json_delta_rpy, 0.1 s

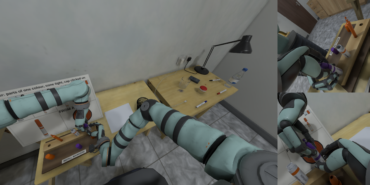R 467 140 68, 51 83 -24, 85 -52 0, 14, tips 13 24 104, 19 50 106, 3 51 105. L 466 145 109, 3 -3 -100, 97 -23 3, 13, tips 12 -26 105, 18 -53 105, 4 -51 105. Base. Camera 199 -27 613, 62 -26 -74, -31 -95 7

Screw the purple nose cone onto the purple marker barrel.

{"right": {"grip": 0.00}, "left": {"position": {"x": -0.3, "y": 0.2, "z": 0.0}, "rotation": {"roll": -0.1, "pitch": 0.0, "yaw": -4.1}, "grip": 0.00, "thumb": {"thumb_x": 0.2, "thumb_y": 4.4, "thumb_z": 1.2}, "index": {"index_x": 0.4, "index_y": -2.2, "index_z": 0.4}, "middle": {"middle_x": -0.2, "middle_y": -1.8, "middle_z": 0.3}}}
